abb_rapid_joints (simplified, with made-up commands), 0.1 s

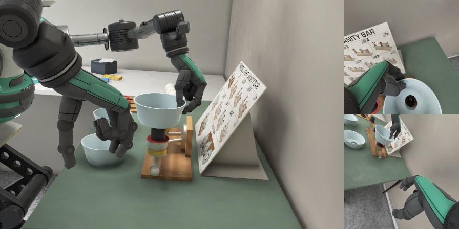R joints 111 100 -73 104 116 -83 -35, 424 -441 232, 1 -1 -100, 74 67 0, 62, tips 14 8 124, 23 85 125, 6 85 126, -10 40 66, -22 39 60. L joints 109 22 -79 88 80 -86 84, 559 -36 188, -27 -34 -90, -92 -18 34, 0, tips 15 -41 124, 22 -53 125, 6 -53 124, -10 -43 56, -22 -42 50. Torso joints 157. Base. Camera 534 -945 457, 0 95 -30, 100 2 6
T_ROB_R: MoveAbsJ [111.2,100.1,-73.1,103.7,115.9,-83.2,-34.7], v10, fine, tool0;
T_ROB_R: g_MoveTo 61.7;
T_ROB_R: Set_thumb [14.4,8.4,124.4];
T_ROB_R: Set_index [23.4,84.8,125.4];
T_ROB_R: Set_middle [6.0,85.2,125.8];
T_ROB_R: Set_ring [-10.1,40.5,65.8];
T_ROB_R: Set_little [-21.6,39.1,59.7];
T_ROB_L: MoveAbsJ [109.2,22.4,-79.2,88.1,80.1,-86.2,84.5], v10, fine, tool0;
T_ROB_L: g_MoveTo 0.0;
T_ROB_L: Set_thumb [14.8,-41.1,123.7];
T_ROB_L: Set_index [22.3,-52.7,124.9];
T_ROB_L: Set_middle [5.7,-52.9,124.1];
T_ROB_L: Set_ring [-10.5,-43.3,55.6];
T_ROB_L: Set_little [-22.0,-41.9,50.4];
Set_torso [156.7];
Set_base [0.0,0.0,0.0];

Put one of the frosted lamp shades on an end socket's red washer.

T_ROB_R: MoveAbsJ [111.2,100.1,-73.0,103.8,115.9,-83.2,-34.6], v10, fine, tool0;
T_ROB_R: g_MoveTo 61.8;
T_ROB_R: Set_thumb [14.5,8.5,124.4];
T_ROB_R: Set_index [23.4,85.0,125.3];
T_ROB_R: Set_middle [6.0,85.4,125.8];
T_ROB_R: Set_ring [-10.2,40.8,65.2];
T_ROB_R: Set_little [-20.6,39.4,59.9];
T_ROB_L: MoveAbsJ [108.6,23.3,-79.2,89.3,79.5,-85.3,84.8], v50, fine, tool0;
T_ROB_L: Set_thumb [21.3,-78.4,101.0];
T_ROB_L: Set_index [19.4,-34.0,115.2];
T_ROB_L: Set_middle [4.4,-36.1,113.3];
T_ROB_L: Set_ring [-10.7,-43.7,55.4];
T_ROB_L: Set_little [-21.6,-41.9,50.4];
Set_base [-0.1,-0.2,0.0];
